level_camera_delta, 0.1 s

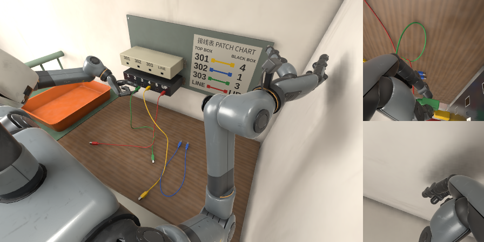R 274 152 398, 23 -26 94, 97 12 -20, 96, tips 17 -13 122, 29 106 123, 6 107 125, -18 107 121. L -217 499 774, 98 9 17, -1 -85 53, 1, tips 15 -33 123, 24 -56 125, 6 -45 63, -14 -43 57. Base. Camera 733, 3 68 73, 100 -5 0

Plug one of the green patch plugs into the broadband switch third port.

R500500500t500500500 L505500506498501501499t503486496i499515493m500500500r500500500 B500500500
